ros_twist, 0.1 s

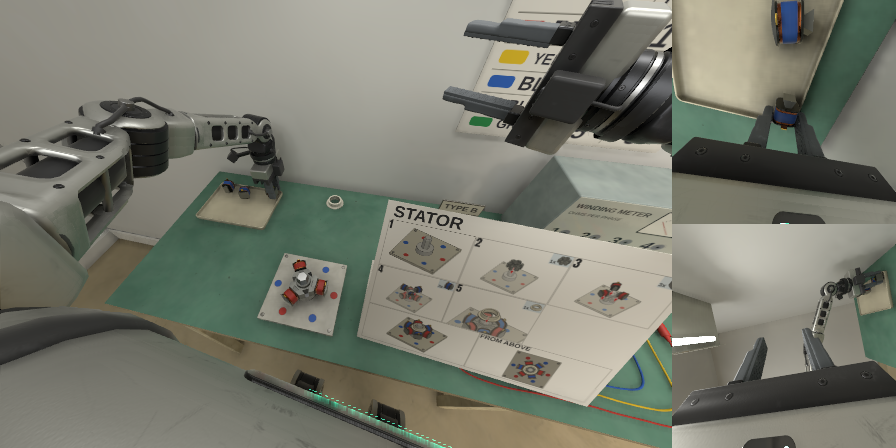R 437 -24 1218, 34 94 0, 0 0 -100, 50. L 560 376 808, 0 0 -100, 99 14 0, 31. Base. Head 18 51. Camera 112 23 1301, 60 19 -78, 31 -95 0

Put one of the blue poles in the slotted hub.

right_twist: {linear: {x: 0.000, y: 0.000, z: 0.000}, angular: {x: 0.00, y: 0.00, z: 0.00}}
right_gripper: {position: 0.050}
left_twist: {linear: {x: -0.001, y: -0.002, z: 0.108}, angular: {x: 0.00, y: 0.00, z: 0.00}}
left_gripper: {position: 0.000}
cmd_vel: {linear: {x: 0.000, y: 0.000}, angular: {z: 0.00}}
head: {pan: 0.00, tilt: 0.00}
